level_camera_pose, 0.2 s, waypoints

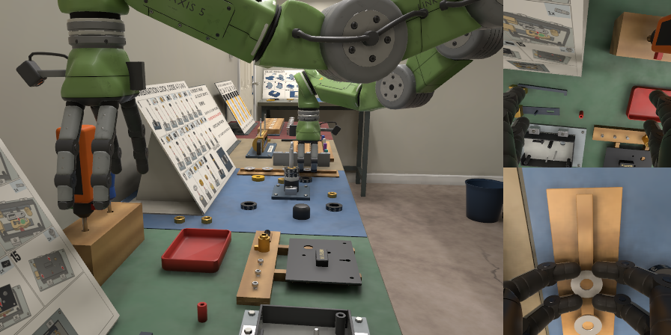R 158 298 1218, 0 100 0, -12 0 -99, 10, tips 19 -13 131, 18 13 132, -18 12 131, -18 -13 132. L -169 128 497, 0 100 0, 4 0 100, 126, tips 18 74 147, 18 -74 147, -18 -74 147, -18 74 147. Base. Camera 306, 0 23 97, 100 1 0
R540575554500600500488500401010t500500500i500500500m500500500r500500500 L458532374500600500504500600126t500500500i500500500m500500500r500500500 B500500500

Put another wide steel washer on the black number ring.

R540575555500600500488500401007t500500499i500497498m500497498r500504497
